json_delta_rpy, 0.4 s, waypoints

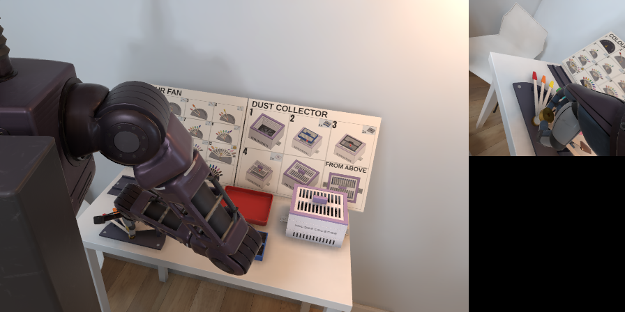R 327 -62 36, -1 1 -100, 97 26 0, 10, tips 13 23 91, 15 54 91, 6 37 53, -9 34 48, -18 35 43. Base. Camera -359 -264 722, 83 -8 -55, -7 -100 5

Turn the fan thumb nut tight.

{"arm": {"position": {"x": -2.1, "y": -0.1, "z": 0.3}, "rotation": {"roll": -0.5, "pitch": -0.5, "yaw": -27.7}, "grip": 0.00, "thumb": {"thumb_x": 2.1, "thumb_y": 7.1, "thumb_z": -2.8}, "index": {"index_x": 1.4, "index_y": -7.4, "index_z": -3.4}, "middle": {"middle_x": 0.0, "middle_y": 0.5, "middle_z": -0.4}, "ring": {"ring_x": -0.1, "ring_y": 0.0, "ring_z": -0.1}, "little": {"little_x": 0.2, "little_y": 0.5, "little_z": -0.4}}, "base": {"forward": 0.0, "left": -0.1, "turn_left": 0.0}}
